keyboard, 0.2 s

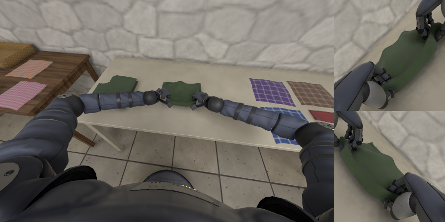R 186 574 464, -5 97 23, -21 -24 95, 4, tips 18 43 120, 21 62 125, 4 62 124, -13 61 122, -28 61 109. L -4 574 490, 11 97 21, -45 24 -86, 5, tips 17 -44 120, 21 -63 124, 4 -64 124, -13 -62 122, -28 -64 109. Base. Head 8 55. Camera 1393, 0 82 57, 100 0 0

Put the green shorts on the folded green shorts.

R> w2 i1 x4 thumb 0 2 -1 index 0 -1 -1 middle 0 -1 0 little 0 -1 0 L> d1 w2 i1 l1 x5 thumb 0 -2 0 index -1 2 0 little 0 1 0
